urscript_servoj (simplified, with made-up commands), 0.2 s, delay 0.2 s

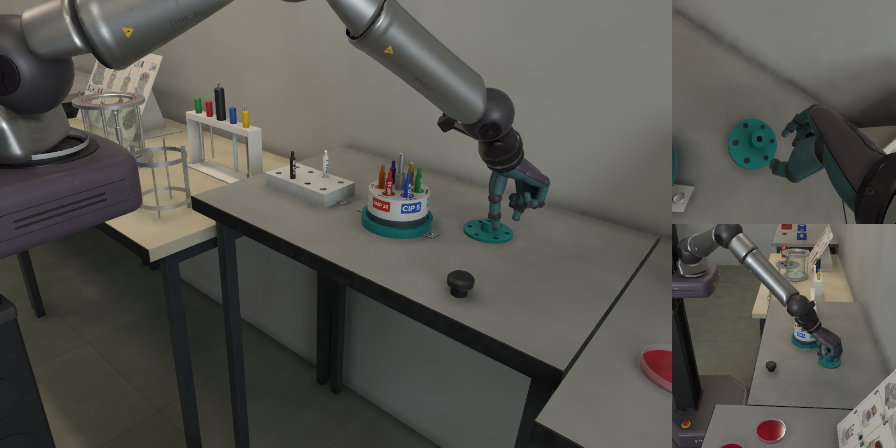R joints 50 69 13 57 18 22 -45, 625 -443 44, 3 -1 -100, 95 -31 3, 25, tips 15 19 124, 15 75 125, 6 43 74, -10 40 66, -21 39 60. Torso joints 753. Base. Camera -222 -680 422, 73 53 -43, 59 -80 2
servoj([0.8660, 1.1977, 0.2301, 0.9945, 0.3075, 0.3753, -0.7817])
rq_move(189)
set_thumb([0.015, 0.019, 0.124])
set_index([0.015, 0.075, 0.125])
set_middle([0.006, 0.043, 0.074])
set_ring([-0.010, 0.040, 0.066])
set_little([-0.021, 0.039, 0.060])
set_torso([0.753])
set_base([0.000, 0.000, 0.0000])

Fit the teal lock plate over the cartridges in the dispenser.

servoj([0.7981, 1.1202, 0.1795, 1.0805, 0.3158, 0.3355, -0.6889])
rq_move(190)
set_index([0.015, 0.074, 0.125])
set_middle([0.006, 0.044, 0.074])
set_little([-0.021, 0.039, 0.059])
set_base([0.000, 0.000, -0.0001])
